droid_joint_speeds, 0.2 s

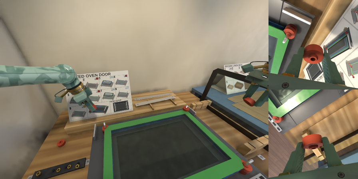R joints 129 66 -98 74 149 -139 -25, 507 -505 303, 0 0 -100, 100 -7 0, 36. L joints 133 43 -129 90 141 -70 170, 584 239 198, 14 -26 -96, 88 47 0, 36. Torso joints 245. Base. Head 0 30. Camera 197 1 534, 87 0 -50, 0 -100 0

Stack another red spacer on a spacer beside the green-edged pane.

[0.00, 0.00, 0.00, 0.00, 0.00, 0.00, 0.00, 0.72, 0.00, 0.00, 0.00, 0.00, 0.00, 0.00, 0.00, 0.71, 0.000, -0.005, -0.225, 0.30, 0.00, 0.00]
